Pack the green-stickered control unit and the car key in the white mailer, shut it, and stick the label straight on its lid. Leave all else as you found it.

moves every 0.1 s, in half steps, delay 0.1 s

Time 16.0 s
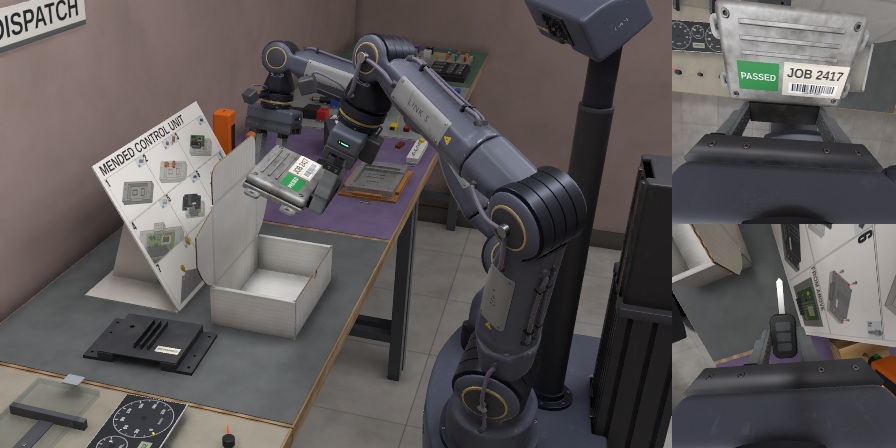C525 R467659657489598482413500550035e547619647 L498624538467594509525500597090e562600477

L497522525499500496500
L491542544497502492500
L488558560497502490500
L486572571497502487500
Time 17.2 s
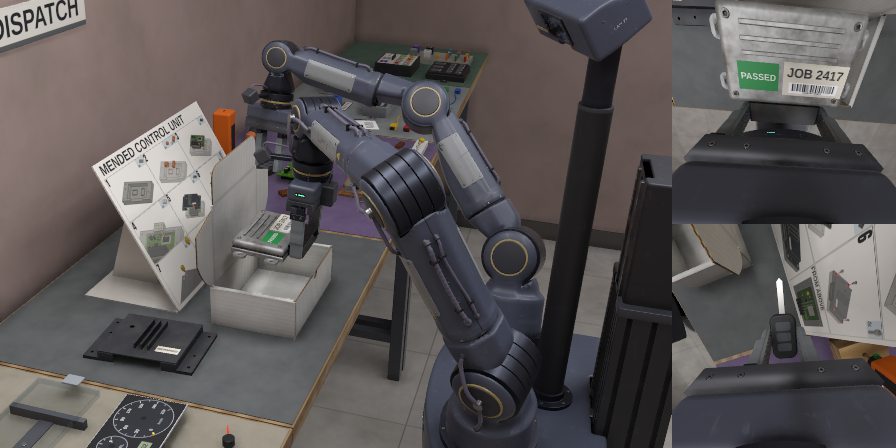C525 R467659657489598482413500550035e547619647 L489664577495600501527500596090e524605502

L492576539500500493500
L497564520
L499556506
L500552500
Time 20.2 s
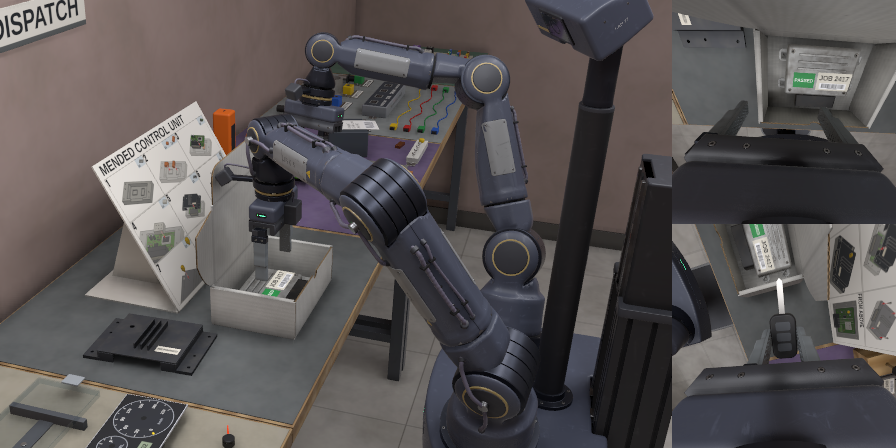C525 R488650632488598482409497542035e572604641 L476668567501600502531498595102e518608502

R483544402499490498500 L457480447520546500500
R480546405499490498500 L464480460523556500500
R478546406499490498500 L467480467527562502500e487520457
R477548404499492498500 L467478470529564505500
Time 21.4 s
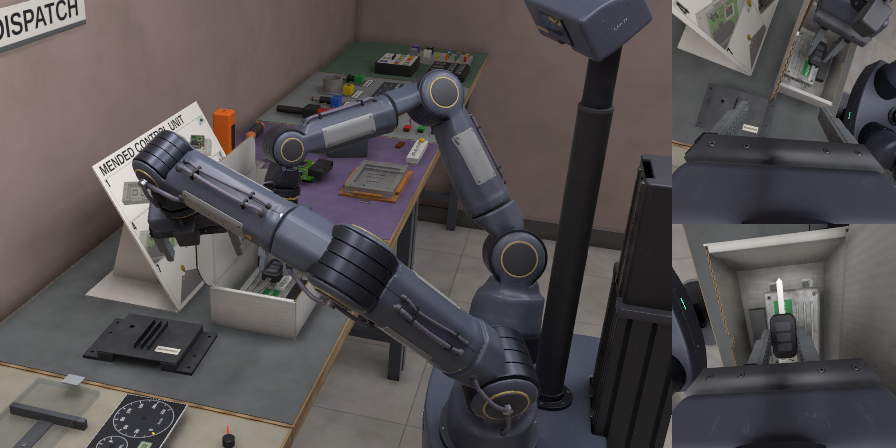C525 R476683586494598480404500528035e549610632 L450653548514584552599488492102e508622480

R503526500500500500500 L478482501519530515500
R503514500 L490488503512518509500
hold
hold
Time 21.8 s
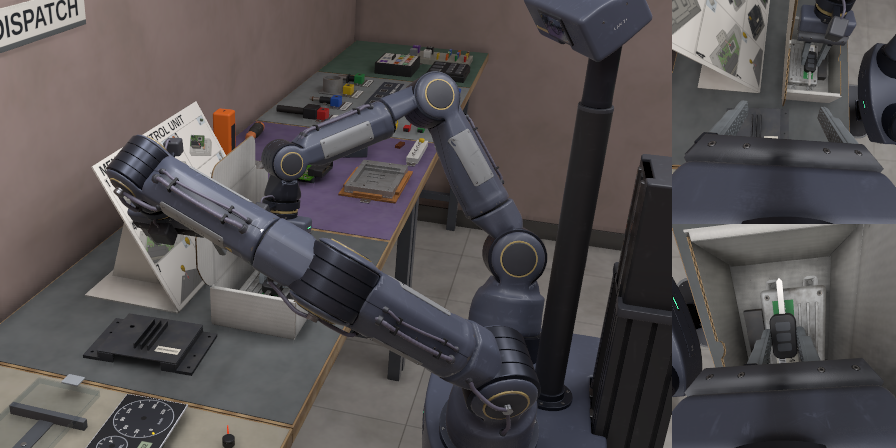C525 R476689586494598480404500528035e547611632 L445650548518579559596500472102e503627482

R501498502
L502498499
hold
hold
R503498500500500500515 L503500500501500502460
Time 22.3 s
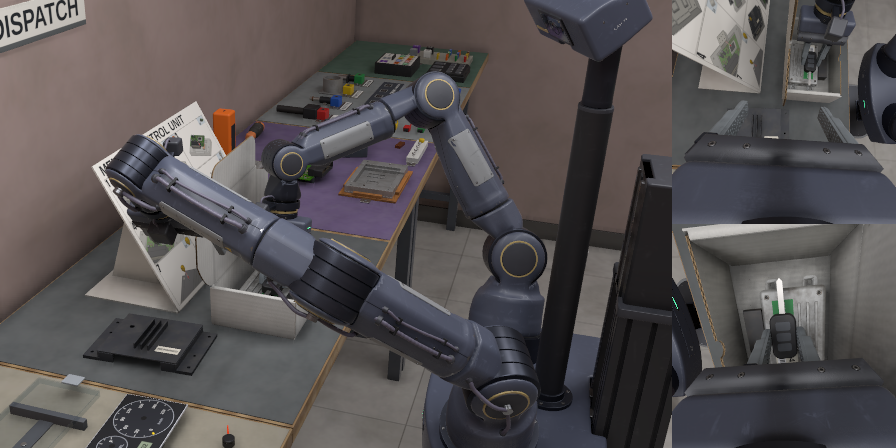C525 R476689586494598480404500528035e547611632 L445650548517579559596500472102e502628482

L503500500501500502460
L503498500500500500460
L501498502500500500460
L501498502498500501465
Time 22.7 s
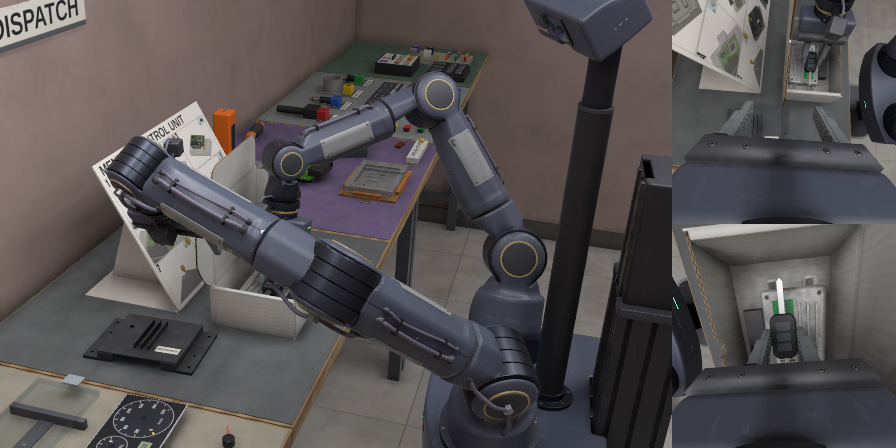C525 R476689586494598480404500528037e547611632 L445650548517579559596500472079e503628481

hold
L503498500500500500500
hold
hold
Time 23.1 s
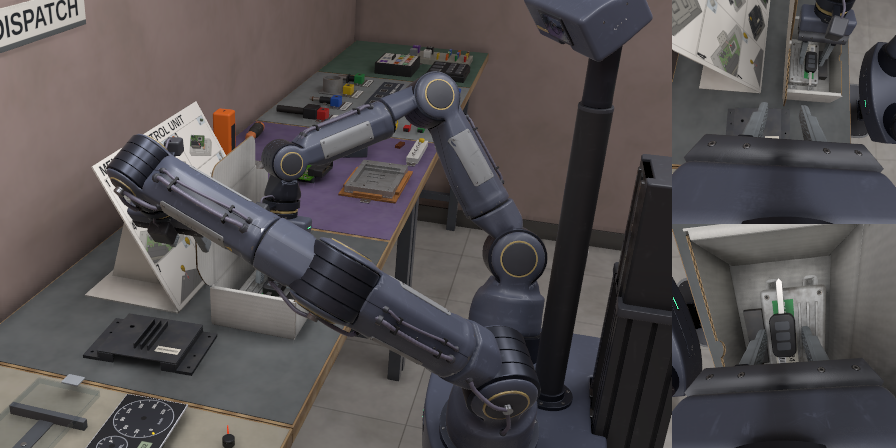C525 R476689586494598480404500528050e547611632 L445650548517579559596500472044e503627482

hold
R501490502
R502476503
R506452508
R512428516498500501500
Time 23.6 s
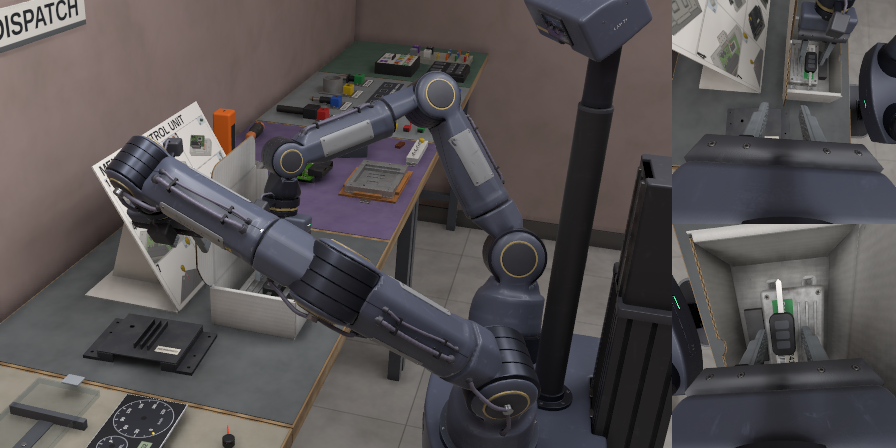C525 R476687587494598480404500528050e548611632 L445650548517579559596500472044e502628482

R520414530497500502500
R531412544494500502500
R540420555491500502500
R546428563491500502500
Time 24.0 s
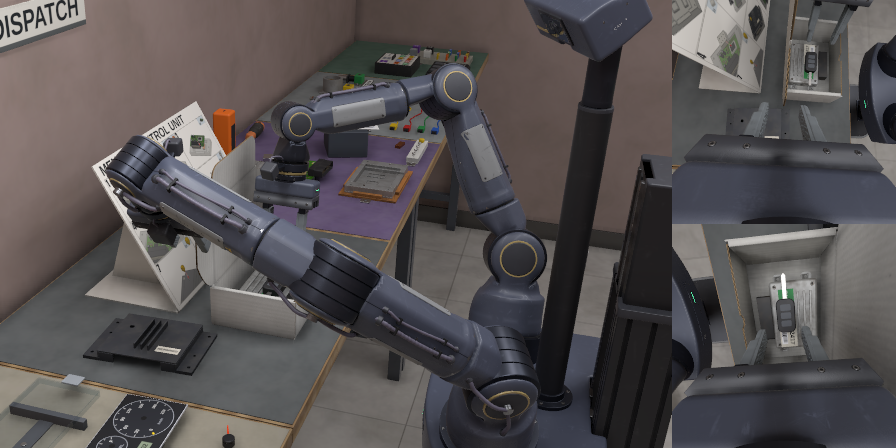C525 R480670592493597478404499528050e557607634 L445650548517579559596500472044e503628482

R548430569490500503500
R549432571490500503500 L503498500
R543432570488500501500
R537430575488500501500
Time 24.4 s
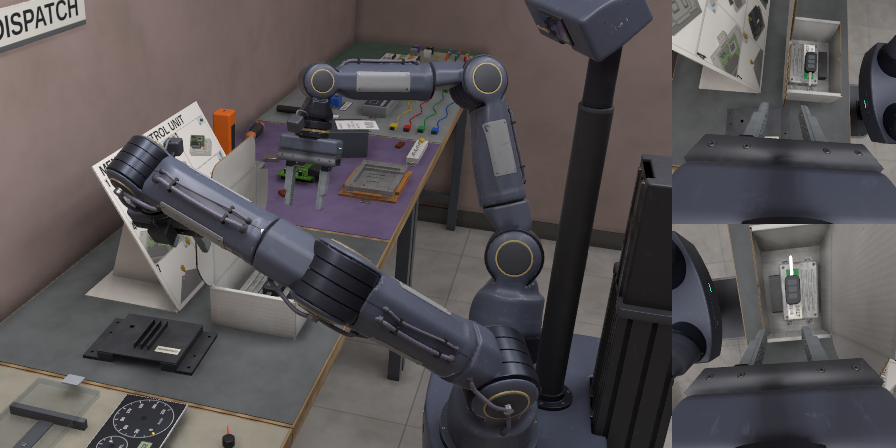C525 R489655606491595471404499528050e572603638 L445650548517579559596500472044e502628482

R520434575490500503500
R497440575490500503500
R467452568490500503500
R437470556490500503500
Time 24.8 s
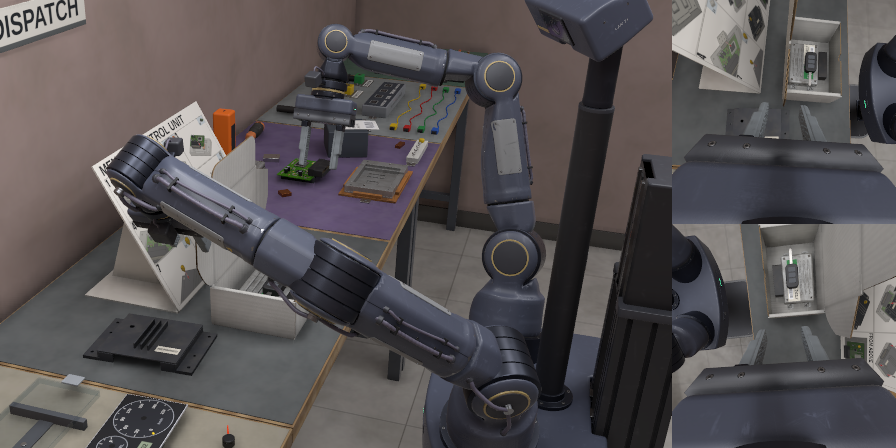C525 R493641622489592463404500528050e577603640 L445650548517579559596500472044e502628482

R418490540490500503500 L502502503
R409512526490500503500 L504506505
R420536514490500503500 L506514511
R444554500491500502500 L508524517
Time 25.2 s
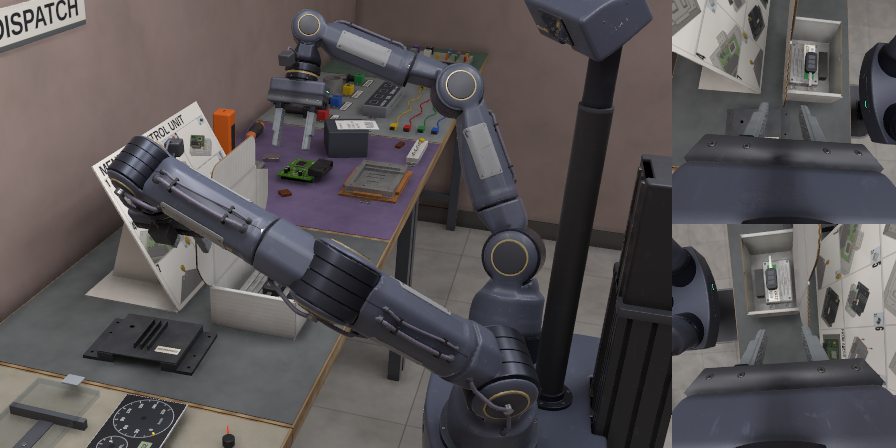C525 R478638632487589456404500528050e558611644 L445651549517579559596500472044e503628481

R466564488 L511530521e494510492
R483560478498500501500 L511530524
R493548475 L509526521
R498534481 L507520515
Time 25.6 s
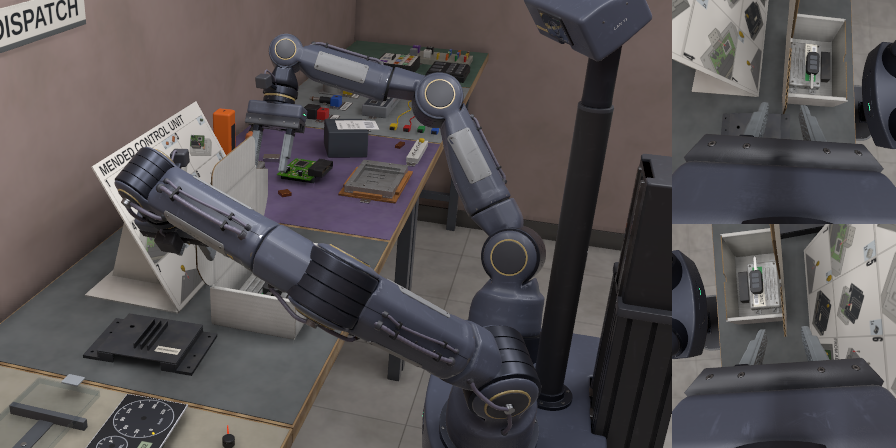C525 R469651630487587452404501527050e553615646 L447657553517579559596500472044e502629480

R500518490 L503512508
L502504503
R502500499
hold
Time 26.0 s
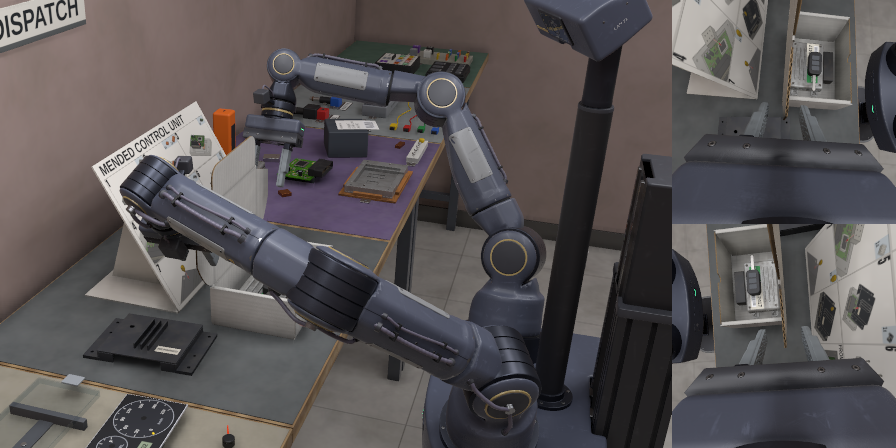C525 R468656628486587452404500528050e553615646 L447660556517579559596500472044e502629480

hold
R502498499500500500460 L503498500500500500460
R502498499500500500460 L503498500500500500460
R502500499500500500460 L503498500500500500460
R503500500500500500460
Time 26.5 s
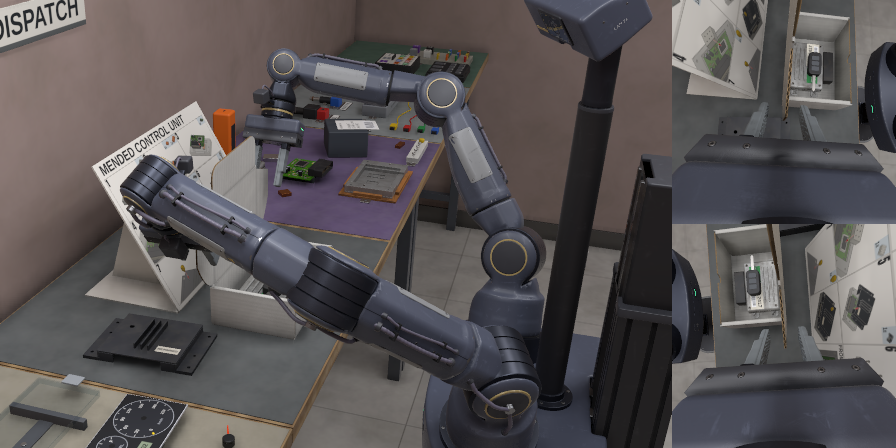C525 R468656627486587452404500528033e553615646 L447660556517579559596500472044e502629480

hold
L502498499500500500469
R502498499
hold
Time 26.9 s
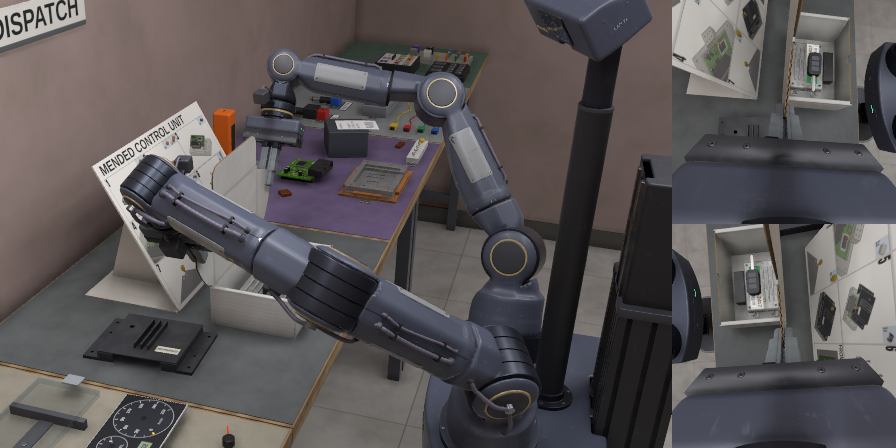C525 R468656628486587452404500528003e553615646 L447660556517579559596500472003e502629480

R504498499500506500500 L504500499500496500500
R509498498500514500500 L508500501500488500500
R515498496500528500500 L516500501500472500500
R520498493500546500500 L523498500500454500500
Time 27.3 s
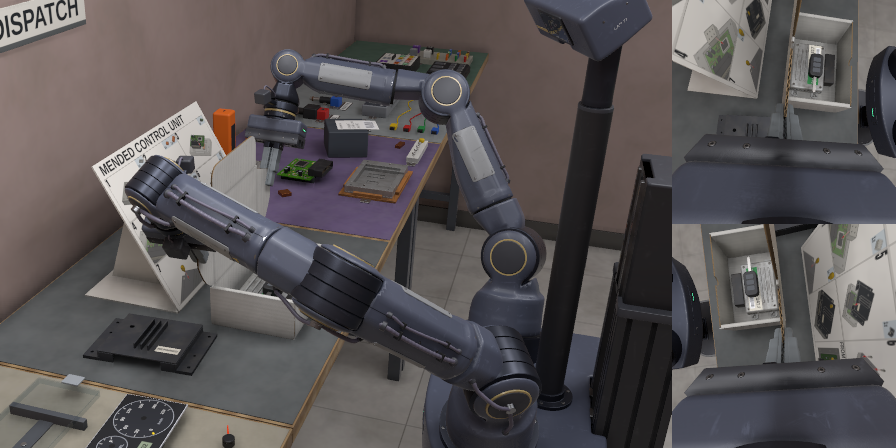C525 R469656627483587453406500535002e556614646 L448660556513579560598500479002e503628478

R525498486500560500500 L528498501500440500500
R527498482500568500500 L532498503498432501500
R524498479500570500500 L533498507498430501500
R520498477500572500500 L533498510497428500500
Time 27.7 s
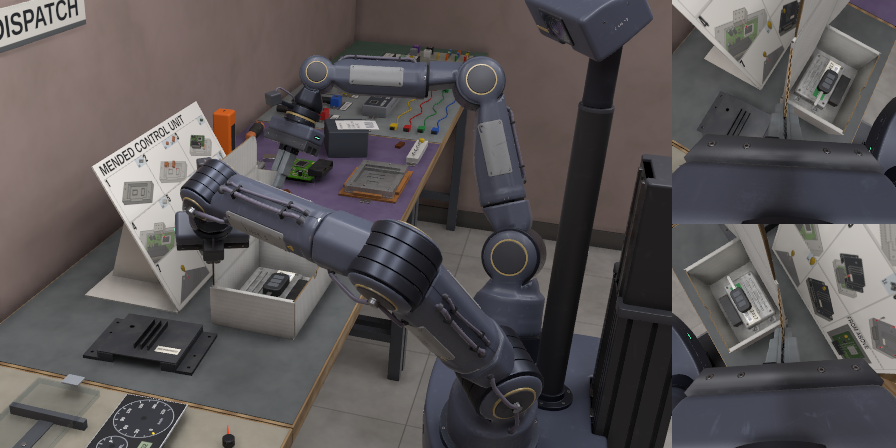C525 R473656625464586465431500572002e571605642 L453660556486578561597500523002e520616472

R516498475502570499500 L529498515499428498500
R512498473502570499500 L529500518499430498500
R512502473501564504500 L526502518500436503500
R515506473503552513500 L527506515504448512500
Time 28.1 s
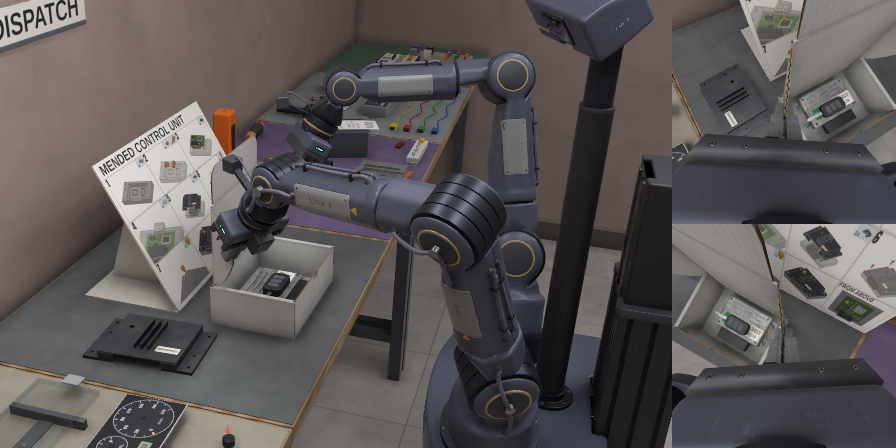C525 R476656620451586488476500597002e582600636 L459660559457578545572500569002e539604478

R519510475502544519500 L527510512508456517500
R519510475501544522500 L527512512509458518500
R515512476500542520500 L523512513511460517500
R513514477497542522500 L521514514513458517500
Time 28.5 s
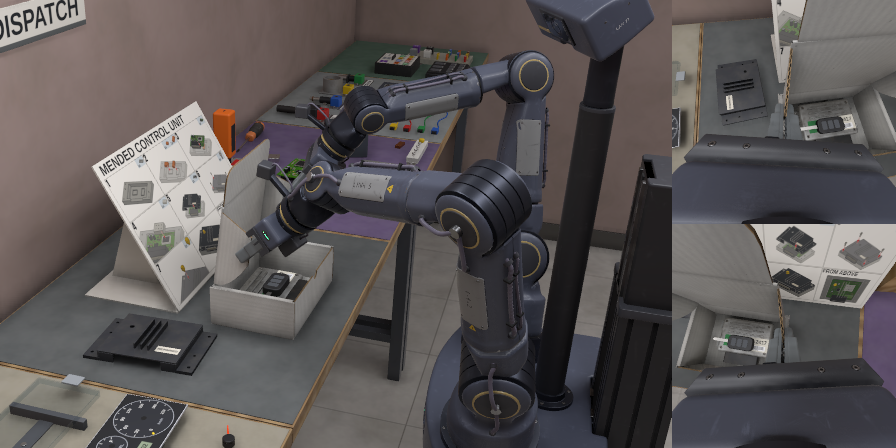C525 R480658615438578509511497599002e589599633 L464662561434568531545503589002e547600481

R513514477498540524500 L519516515515460519500
R517518482499530528500 L520518510515470523500
R519522485503518533500 L519522505515482529500
R523526490507508535500 L518526501513490533500
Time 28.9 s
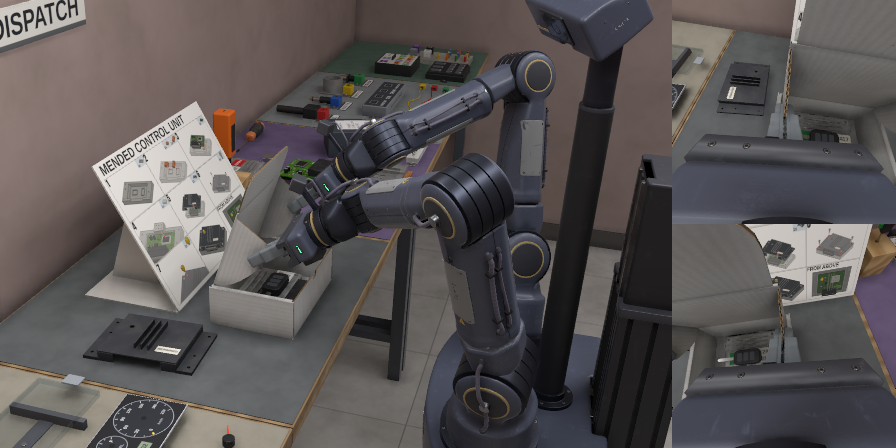C525 R483661611427564526535503593002e590598632 L468665563417552519521497598002e543600486

R520528493510502536500 L516526498511496534500
R518528494510500533500 L513526497508500534500
R516528495509500531500 L510524497509500531500
R512520496505500524500 L509518498507500522500
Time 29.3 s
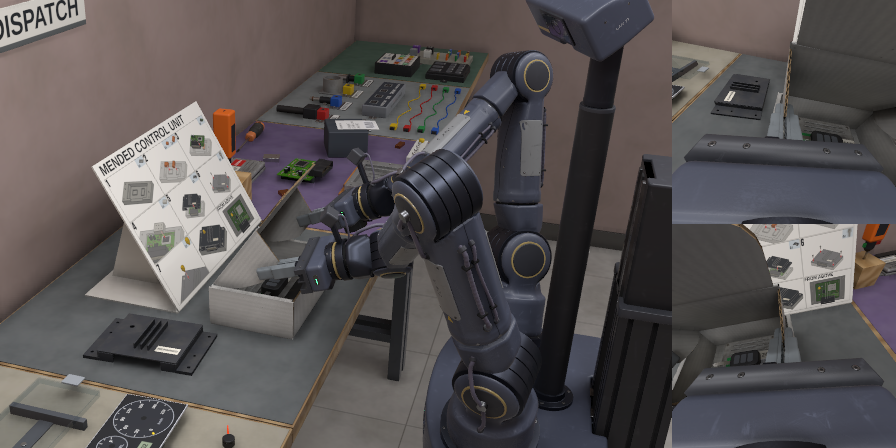C525 R487667609414540531536506593002e588598631 L471671563406527521520494598002e534601492

R508512497504500515500 L506512501504500515500
R505506496
hold
hold
